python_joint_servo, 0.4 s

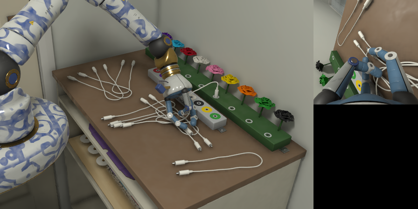R joints -33 57 -44 98 -16 40 -73, 544 -163 888, -1 -72 -69, 1 69 -72, 26, tips 0 29 102, 15 9 147, -15 8 147. Torso joints 540. Base. Camera -67 -922 1585, 45 70 -55, 85 -52 4
arm.servo_j([-0.580, 0.993, -0.771, 1.710, -0.280, 0.694, -1.271])
arm.gripper.move(0.026)
arm.move_thumb(0.000, 0.029, 0.102)
arm.move_index(0.015, 0.009, 0.147)
arm.move_middle(-0.015, 0.008, 0.147)
torso.move(0.540)
base.move(0.000, 0.000, 0.000)

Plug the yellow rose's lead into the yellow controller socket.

arm.servo_j([-0.552, 1.029, -0.760, 1.719, -0.284, 0.634, -1.263])
arm.move_thumb(0.000, 0.028, 0.102)
arm.move_middle(-0.015, 0.008, 0.146)
